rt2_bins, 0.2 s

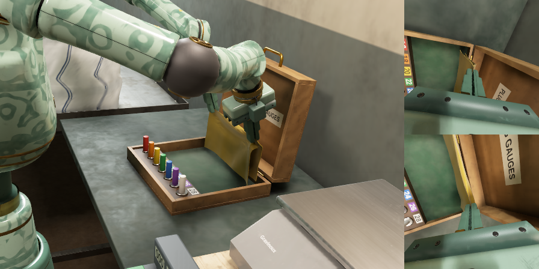R 573 -159 965, 33 20 -92, 94 1 34, 3. L 569 47 964, 34 1 -94, 94 2 34, 2. Base. Camera -29 -1107 1426, 41 83 -39, 91 -42 7

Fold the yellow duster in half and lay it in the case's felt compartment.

0 117 128 112 127 130 128 242 118 128 112 128 130 128 255 128 128 128
